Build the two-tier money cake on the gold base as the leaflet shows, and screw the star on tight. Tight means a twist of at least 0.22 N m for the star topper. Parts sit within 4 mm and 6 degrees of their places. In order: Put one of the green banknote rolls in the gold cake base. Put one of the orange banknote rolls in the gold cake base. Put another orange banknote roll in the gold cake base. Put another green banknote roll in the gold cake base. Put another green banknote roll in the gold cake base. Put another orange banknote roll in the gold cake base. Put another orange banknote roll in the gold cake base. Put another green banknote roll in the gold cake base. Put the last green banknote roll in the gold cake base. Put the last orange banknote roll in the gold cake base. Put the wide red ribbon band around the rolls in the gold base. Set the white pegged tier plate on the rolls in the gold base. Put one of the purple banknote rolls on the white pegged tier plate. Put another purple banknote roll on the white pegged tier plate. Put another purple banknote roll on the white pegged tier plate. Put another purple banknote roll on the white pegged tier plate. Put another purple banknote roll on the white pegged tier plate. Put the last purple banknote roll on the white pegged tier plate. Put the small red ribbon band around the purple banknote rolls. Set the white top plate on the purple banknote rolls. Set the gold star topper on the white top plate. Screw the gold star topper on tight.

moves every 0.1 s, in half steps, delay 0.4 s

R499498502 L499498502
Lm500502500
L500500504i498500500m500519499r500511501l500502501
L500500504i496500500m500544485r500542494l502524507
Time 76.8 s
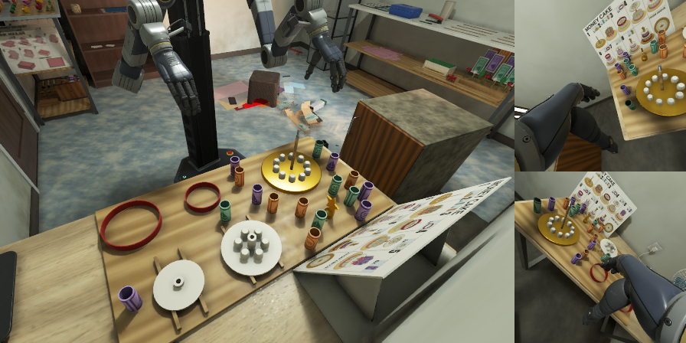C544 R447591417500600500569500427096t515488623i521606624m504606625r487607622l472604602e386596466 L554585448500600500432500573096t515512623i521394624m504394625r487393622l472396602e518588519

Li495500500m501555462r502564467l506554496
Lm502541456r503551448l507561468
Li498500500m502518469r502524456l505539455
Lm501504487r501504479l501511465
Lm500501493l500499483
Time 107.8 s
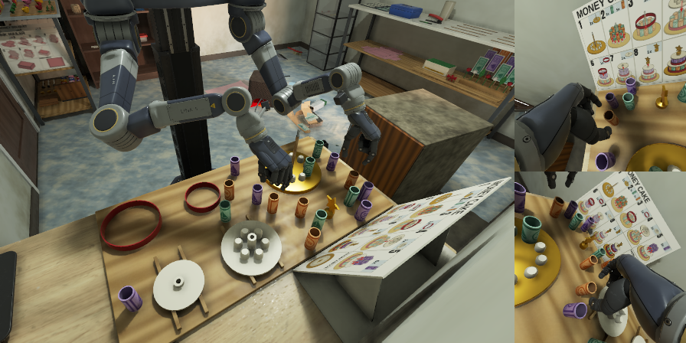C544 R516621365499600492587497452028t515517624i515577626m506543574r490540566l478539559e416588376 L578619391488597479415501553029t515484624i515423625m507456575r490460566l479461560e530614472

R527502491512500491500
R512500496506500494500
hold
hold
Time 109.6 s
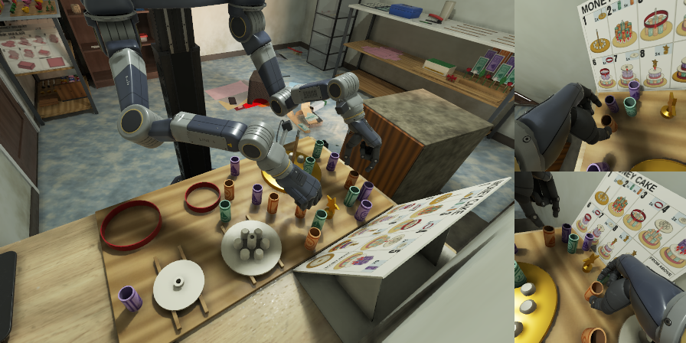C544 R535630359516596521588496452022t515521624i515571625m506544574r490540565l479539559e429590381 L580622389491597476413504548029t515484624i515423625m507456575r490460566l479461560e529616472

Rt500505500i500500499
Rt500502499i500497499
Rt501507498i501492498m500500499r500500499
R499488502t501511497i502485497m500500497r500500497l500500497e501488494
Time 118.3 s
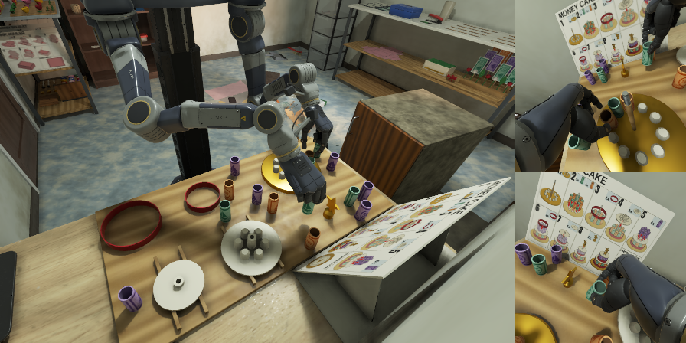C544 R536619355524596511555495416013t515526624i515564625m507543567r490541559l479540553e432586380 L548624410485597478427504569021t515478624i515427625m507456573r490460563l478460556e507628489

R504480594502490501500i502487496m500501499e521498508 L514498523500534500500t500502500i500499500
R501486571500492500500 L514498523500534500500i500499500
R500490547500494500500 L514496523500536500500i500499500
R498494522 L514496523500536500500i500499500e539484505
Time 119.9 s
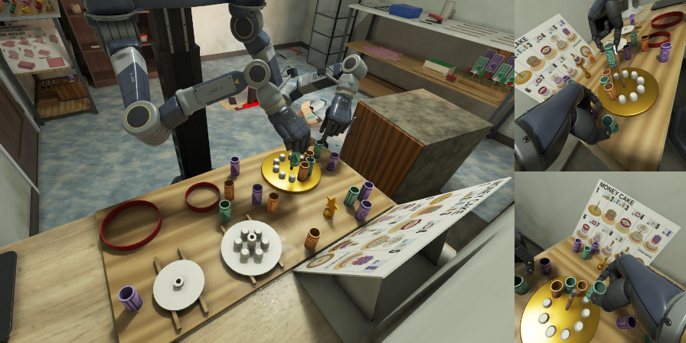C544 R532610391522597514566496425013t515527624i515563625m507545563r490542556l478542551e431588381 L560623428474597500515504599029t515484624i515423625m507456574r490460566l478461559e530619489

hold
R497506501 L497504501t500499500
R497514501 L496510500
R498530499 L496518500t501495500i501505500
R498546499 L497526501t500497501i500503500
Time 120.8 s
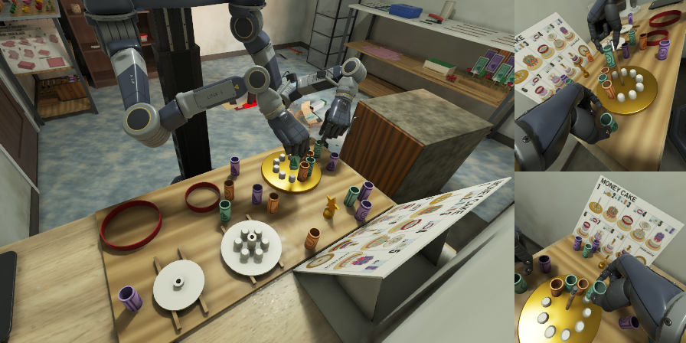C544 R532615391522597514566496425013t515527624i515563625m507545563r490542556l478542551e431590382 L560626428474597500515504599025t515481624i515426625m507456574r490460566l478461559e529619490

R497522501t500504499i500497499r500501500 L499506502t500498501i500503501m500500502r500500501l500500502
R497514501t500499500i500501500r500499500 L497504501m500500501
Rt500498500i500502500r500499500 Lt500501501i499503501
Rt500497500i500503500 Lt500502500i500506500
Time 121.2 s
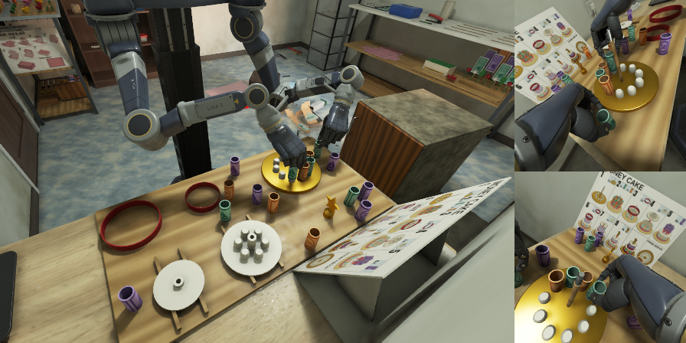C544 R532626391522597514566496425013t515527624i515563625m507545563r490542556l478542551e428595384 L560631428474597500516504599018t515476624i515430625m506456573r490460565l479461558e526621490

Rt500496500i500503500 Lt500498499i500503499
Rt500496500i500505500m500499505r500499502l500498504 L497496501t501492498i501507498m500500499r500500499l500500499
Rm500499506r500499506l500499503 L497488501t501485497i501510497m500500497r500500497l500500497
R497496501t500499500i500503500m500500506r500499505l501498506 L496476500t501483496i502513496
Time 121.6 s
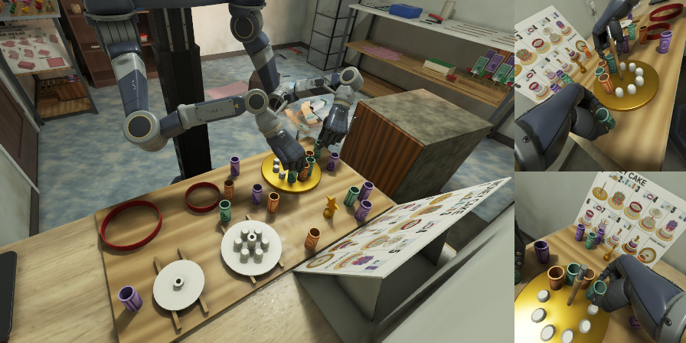C544 R532628391522597514566496425016t515525624i515566625m507545563r490542556l478542551e428597385 L560632428474597500515504599015t515475625i515433626m506457574r490460566l479461560e526621491

R496488500500502500500m500500506l501499504 L490460494500504500500i502514496m500500497r500500497l501500497
R494478494500504500500t500499500i500502500m500500505r500500502l500500503 L480446487502508501500m500500497r500500497l501499498
R485470482500510500500m500500502r500500502l500500502 L462440474500514500500t501487497m500500497l501499498e536476494
R476466467500518500500t500498500i500502500m499500502r500500502 L447440463500520500500m500500497r500500497l500500498e545470504
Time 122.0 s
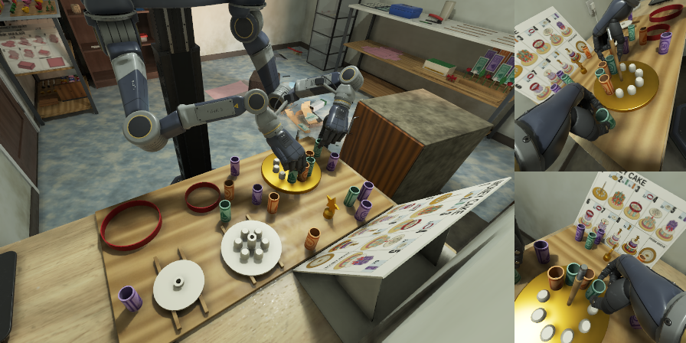C544 R532628391522597514566496425022t515521624i515571625m507544568r490541560l478540554e428597385 L560631428474597500516504599012t515473624i515435625m506456572r490460564l479460558e526621490

R465468450500526500500r500500502 L441446459500522500500m500500497l500500498e548464501
R459472440500532500500t501498500i500502500r500500502l501500501 L440454461500522500500m500500497r500499497l500500498e545464495
R455480435500536500500r500500502 L455466470500518500500e535470496
R455488435500536500500t500498500i500502500 L471478482499512502500m500500497r500499498l500499498e526476500
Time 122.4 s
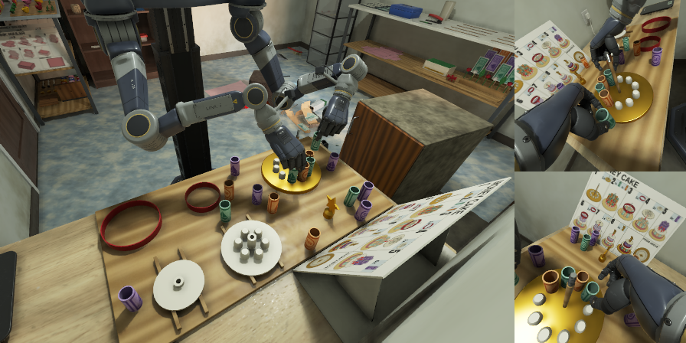C544 R530624388523597513561496421024t515520624i515573625m507544572r490540563l478540558e428596384 L554620423474597502523504597011t515473624i516436625m506456569r490460561l479460555e531618489

R458504439500534500500t500498500 L484488492e513486501
R462518444500530500500t500498500i500502500 L494496499
R469520458500522500500 Lm500499499r499499499l500499499
R481516474500516500500
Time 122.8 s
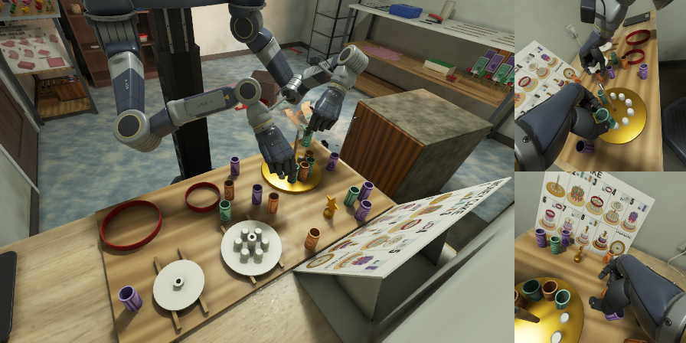C544 R522619374525596507540496409026t515519624i515575625m506544574r490540566l479539559e424594382 L544611416475597507538503592011t515473624i516436625m506456565r490459558l479460553e541610488

R489508487
Lr500498499
hold
hold
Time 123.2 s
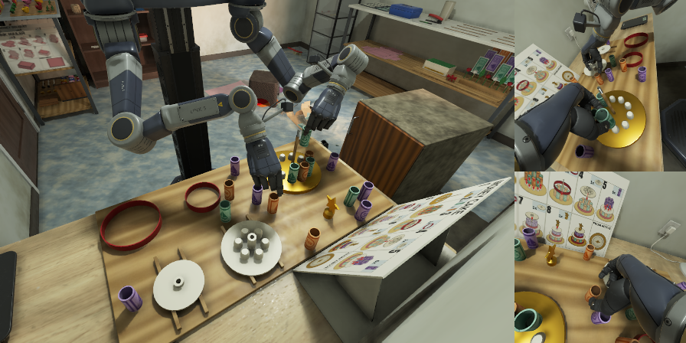C544 R515622363526596502521497402029t515517624i515577625m506544574r490540566l479539559e420596382 L543610415474596507539504592012t515473624i516436625m506456563r490459557l478458551e542609489

hold
R499504502i500499500 L497506501
R499510502t500502500i500497500 L497516501e499502509
R497520501t500505500i500496500e497502501 L497530501e493508515
R497526501t500503500i500497500 L496544502
R497528501t500503500i500497500 L496552502
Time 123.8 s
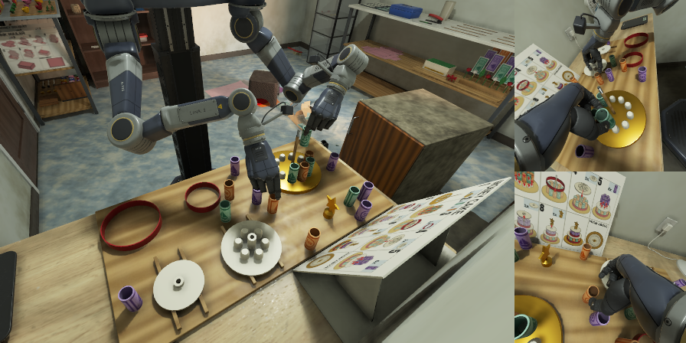C544 R514623362526596502519496402029t515517624i515577625m506544574r490540566l479539559e420597382 L543610415474596506539504592012t515473624i516436625m506455563r490457556l478458551e542609489

R499528502t500507499i500492499m501500498r500500498l500500498 L497550501
R499520502t500501500i500498500m500500501r500500501l500500501 L497542501
R497512501t500506499i500494499m500500499r500500499l500500499 L499534502t501489497i501510497
R497506501t500502501i500497501m500500502r500500501l500500501 L499524502t500496499i500503499
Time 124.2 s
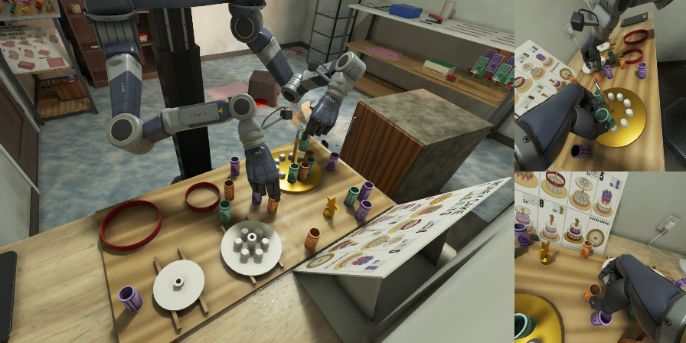C544 R514627362526596502519496402025t515520624i515574625m506544574r490540566l479539559e419598382 L543617415474596507539504592012t515473624i516436625m506455563r490457556l478458551e540611491

R497504501m500500501 L497514501t500501500i500499500
Rt500503500i499500500 Lt500502500i500498500
Rt500505500i500502500 Lt500503500i500497500
R499498502t500503499i500496499 Lt500504500i500497500
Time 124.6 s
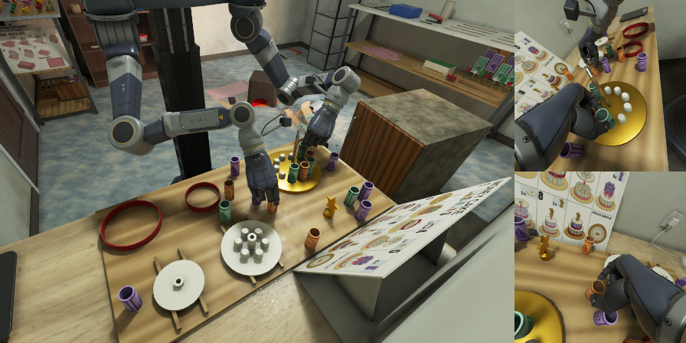C544 R514632362526596502519496402019t515524624i516570625m506544573r490540566l479539559e418600384 L543626415474596506539504592012t515473624i515436625m506455563r490457556l478458551e536615493

R499496502t500506499i501489498m500500498r500500499l500500499 Lt500505500i500495500m500501505r500502504l501502503
R499486502t501510497i502483496m500500497r500500497l501500497 Lt500503500m500502507l500501503
R497472505t501514496i502484495m500500497 L500496500t500501500m500501509r500502507l500501504
R498454518t501515496i502486496m500500497r500500497 L502486501r500500504l500501502
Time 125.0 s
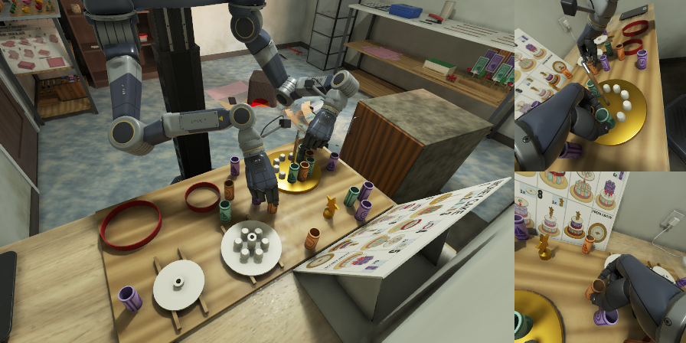C544 R514632362526596502519496402015t515527624i515569626m506544574r490540566l479539559e418600384 L542629415474596506539504592016t515475624i515433626m506455563r490457556l478458551e535616493

R500444538499498502500m500500497r500500497l501500498e518478490 L505472499499498497500t500501500i500499500m500499504r500500502l501502504
R504446566499496502500m500500497l500500498e525480494 L520452494497496493500r500500502
R506450586500494500500m500500497r500500497l500500498e532486501 L540440489496494488500t500502500i500498500r500500502l501501504
R506454597500494500500m500500497l500500498e538488507 L562446484495490485500i500498500m500500501r500500502l500500502
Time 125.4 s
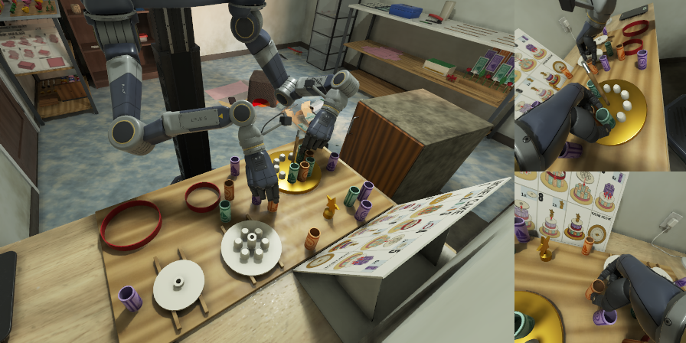C544 R514629362526596502519496402012t515527624i516565625m506544572r490540563l479539557e419599383 L543628415474596506539504592021t515479624i515428626m506457570r490459560l478459554e535616493

R506456602500494500500t502514496m500500497r500501497l500501498e545486511 L579458478493486481500t500503500i500497500r500500502
R507458603500492500500 L587474476492486479500
R510458602500492500500m500500497r500501498l500501498 L585486477493486477500t500503500i500498500r500501501
R523460596500494500500 L565494481494488482500
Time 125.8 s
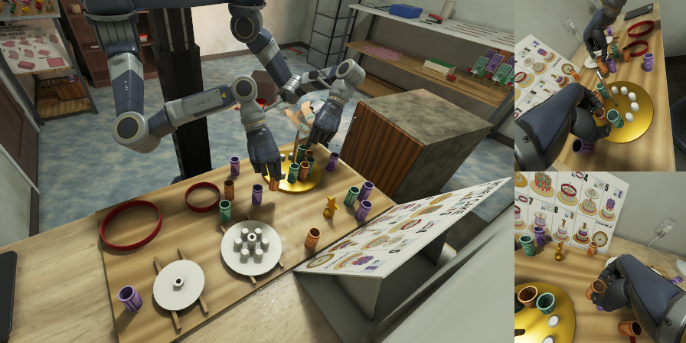C544 R515618375526597502522496403012t515528624i516565625m506544568r490540560l479539555e424596383 L548619414479598504536504593023t515480624i515427626m507456573r490459564l479461558e540611492

R540466588502494501500e575468531 L542496488496492488500
R556474577502494501500m500501499r500501499l500501499e572464535 L519498495
R564486565500494500500e566470542
R552506548500494500500e544486536 L496498500501500498500
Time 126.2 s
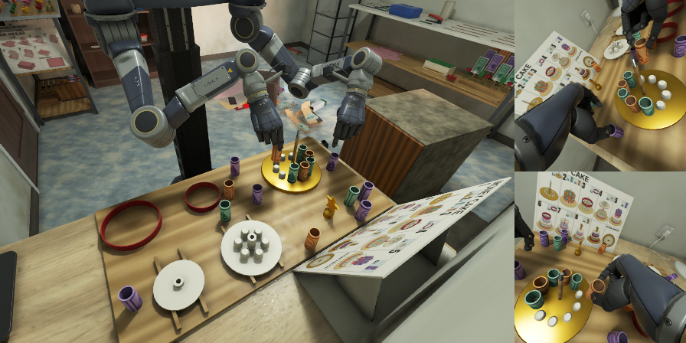C544 R517609397526596503527495404012t515528624i516565625m506544565r490541558l479541552e435593386 L567613408493600498527504596027t515483624i515424626m507456574r490459566l478461559e547604489

R535524531r499501499
R515530514
R502528504
R497516501
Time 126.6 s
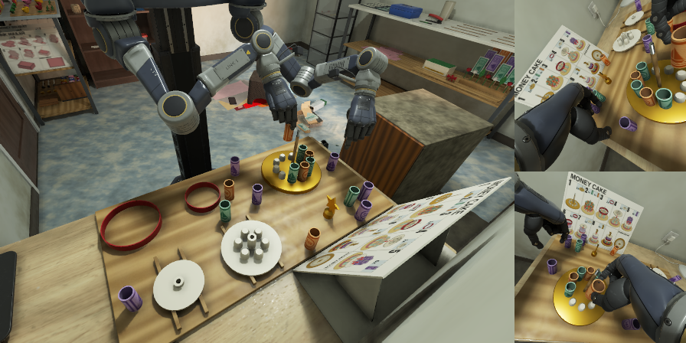C544 R529604415525597504531496405012t515528624i516565625m506545563r490542556l478542551e450586395 L574613407499600496524504597029t515484624i515423626m507456574r490460566l478461559e548602489

hold
hold
hold
hold
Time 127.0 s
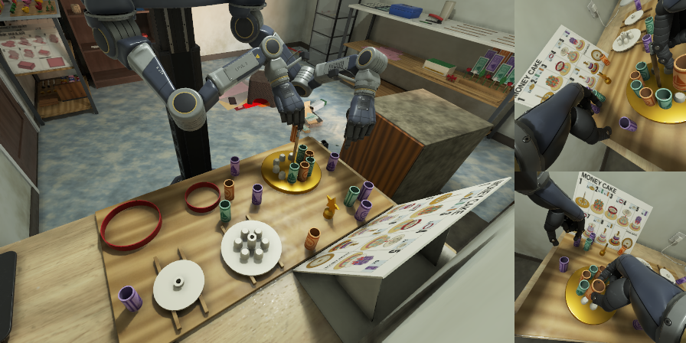C544 R534609419525597505533496406012t515528624i516565625m506545563r490542556l478542551e453587398 L573613407499600497524504597029t515484624i515423626m507456574r490460566l478461559e549602488

hold
hold
R497498498
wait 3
R497506501
R497516501
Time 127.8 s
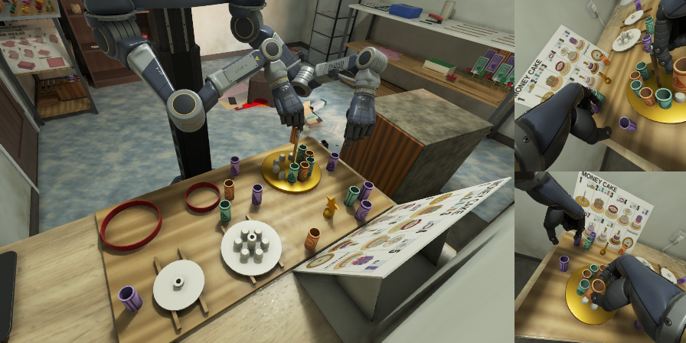C544 R534610419525597505533496406012t515528624i516565625m506545563r490542556l478542551e452588398 L573613407499600497524504597029t515484624i515423626m507456574r490460566l478461559e549602488

R497532501
R497544501
R497550501e486520501
R497550501e486518501
R498544499e489518503
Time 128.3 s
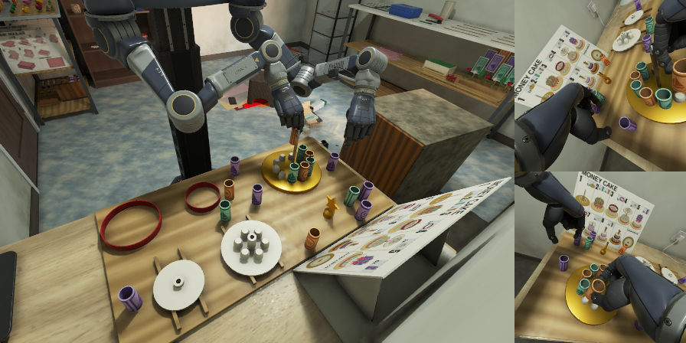C544 R534612419525597505533496406012t515528624i516565625m506545562r490542556l478542551e452589398 L573613407499600497524504597029t515484624i515423626m507456574r490460566l478461559e549602488

R497536501t502510497i501490497e491516504
R497522501t500504499i500497499e495510501
R497512501t500499500i500501500
R497506501t500498500i501502500
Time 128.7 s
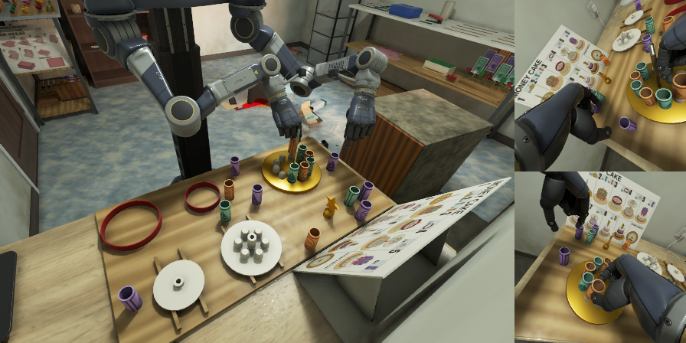C544 R534622419525597505533496406012t515528624i516565625m506545562r490542556l478542551e449593399 L573613407499600497524504597029t515484624i515423626m507456574r490460566l478461559e548602488

R497500501t500497500i501503500
Rt500496500i500504500
Rt500496500i499504500m500499505r500500503l500498504
Rm500499506r500499503l500499503
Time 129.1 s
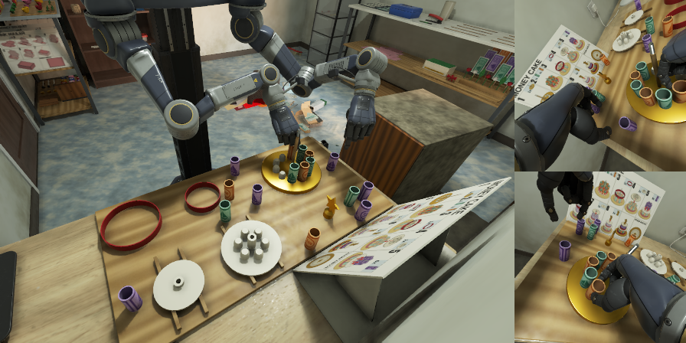C544 R534628418525597505533496406014t515527624i515566625m506545562r490542556l478542551e448596399 L573613407499600497524504597029t515484624i515423626m507456574r490460566l478461559e549602488

R497496501m500500506r500498507l501498506
R497486501i500501500m500500506r500499504l501500503
R497472501m500500506l500500503
R497452501m500500502r500500502l500500502
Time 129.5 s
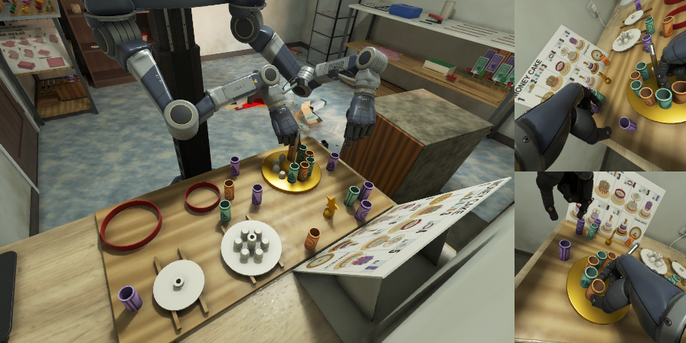C544 R534629418525597505533496406020t515523624i515571625m506544563r490542556l478541551e448596399 L573613407499600497524504597029t515484624i515423626m507456574r490460566l478461559e549602488

R497434501m500500502
R499420502r500500502e520462494
R497416501r500500502l501500501e523456493
R496418500e520456494 L491500488499500497500
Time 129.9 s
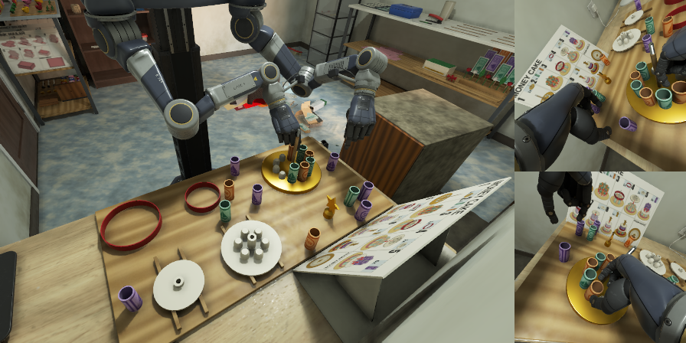C544 R534626418525597505533496406022t515521624i515572625m506544572r490541562l478540557e448595399 L573613407499600497524504597029t515484624i515423626m507456574r490460566l478461559e549602488

R493422496500498500500e514462492 L483500473498500496500
R481438481500490500500l500500501e495476478 L472498450498502492500
R468458464500482500500t500499500i500501500e468492460 L461498429497502489500
R453480443500474500500e436512444 L453498415497502486500
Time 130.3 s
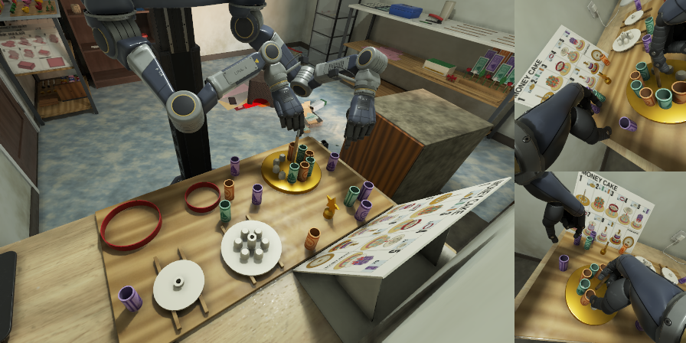C544 R534612418526597505533496406022t515521624i515573625m506544574r490541564l478540558e452588398 L573613407499600497524504597029t515484624i515423626m507456574r490460566l478461559e549602488

R441498429500468500500t500498500i500501500e409526438 L451500411495502485500
R434512424501464498500e392538443 L449500410495504485500
R434518424500462500500i500501500e386540456 L449498410494504487500
R435526425500464500500e384542471 L452498410494502487500
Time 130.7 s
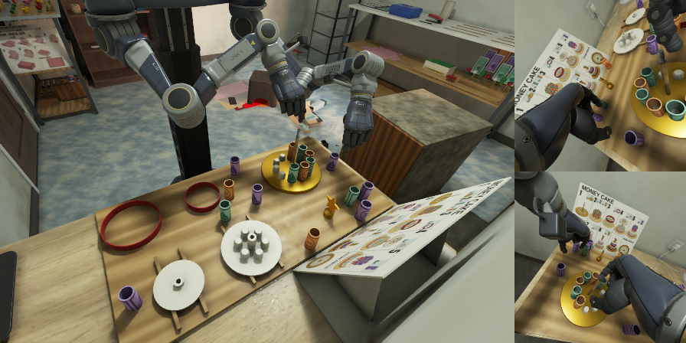C544 R531596415525597507539496408022t515521624i515573625m506544574r490541565l478539560e451582393 L568613396504600495525504597029t515484624i515423626m507456574r490460566l478461559e548601483

R436534424500464500500t500499500i500501500e385542486 L452500410495502485500
R436540424500464500500i500501500e389540498 L451504411495502485500
R436542424500464500500t500498500i500501500 L451510411494502487500
R435542425500464500500i500501500 L454518414494502487500
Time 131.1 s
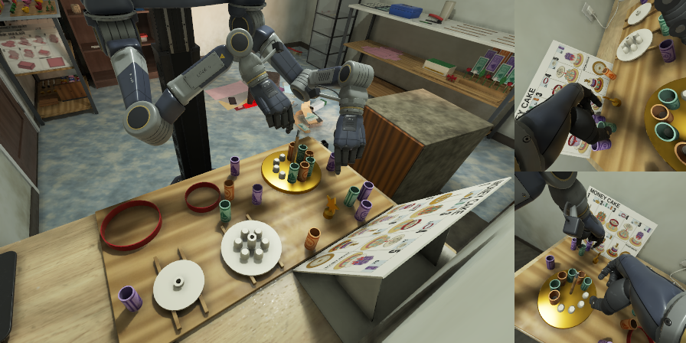C544 R518598398523597513562496422024t515520624i515574625m506544574r490541565l478539560e429589381 L559613376514599492528504596029t515484624i515423626m507456574r490460566l478461559e547598471

R436542424500462500500i500501500 L455524416494502487500
R436542424500462500500i500501500 L459530421496502488500
R438542425500464500500t501499500i500501500 L464530429495502490500
R441540429498466499500i500501500 L473522448495502492500
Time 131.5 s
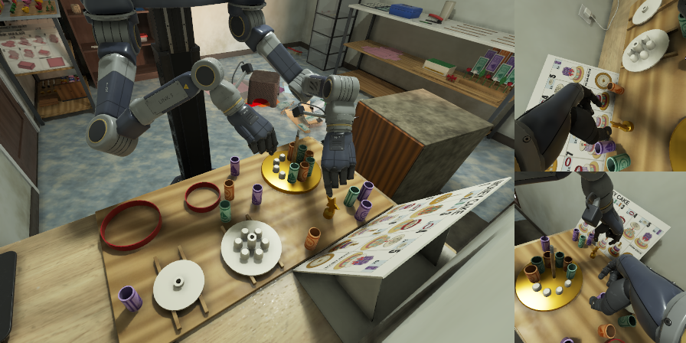C544 R504607381518597519581496441026t515519624i515575625m506544574r490541565l478539560e405598380 L549615356524596489530503595029t515484624i515423626m507456574r490460566l478461559e543593457

R445536436498468499500t500499500e480490495 L484512469497502493500
R458526453500476500500 L493506489
R476516471499484502500
R488506488497492501500
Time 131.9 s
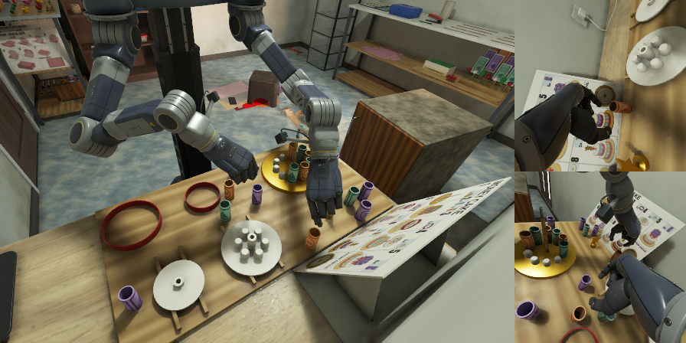C544 R490616364513596523594496465028t515518624i515576625m506544574r490541565l478539560e392601383 L540621338532594486532503595029t515484624i515423626m507456574r490460566l478461559e534589445

L501498503
hold
R501500503
hold
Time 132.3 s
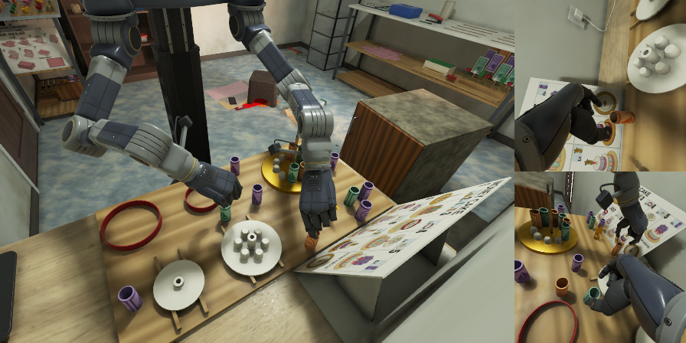C544 R481622353509596525599496483029t515517624i515577625m506544574r490541565l478539560e389600382 L538623333535593485533503594029t515484624i515423626m507456574r490460566l478461559e531587442

hold
hold
R499498502
L500498504
R501498503 L501498505
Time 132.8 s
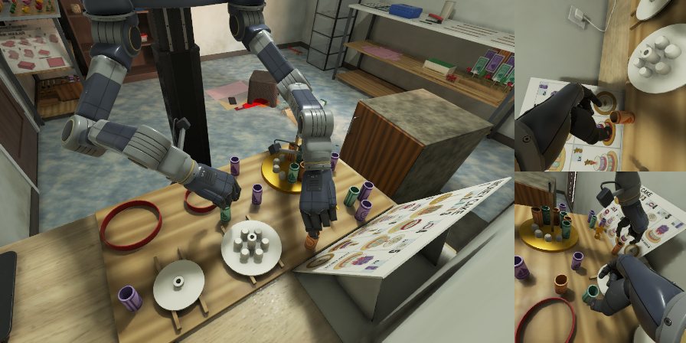C544 R481623353508597525599496484029t515517624i515577625m506544574r490541565l478539560e389600382 L538623333534593485532504595029t515484624i515423626m507456574r490460566l478461559e531587441

hold
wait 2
L500504504t501499500e504496500
L500510504i500501500
L500518504t500494500i500505499m500500499
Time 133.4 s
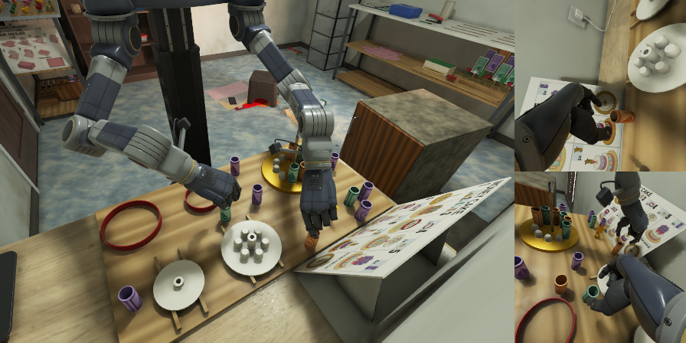C544 R481623353508597525599496484029t515517624i515577625m506544574r490541565l478539560e389600382 L539623333534593485532504595029t515484624i515423626m507456574r490460566l478461559e531587442

L498526503t500497500i500504500m499500500
L498530503t500497500i500504500
L498528503t501493499i501507499m500500498r500500498l501499498
L498520503t500499500i500502500m500500501r500500501l501500500
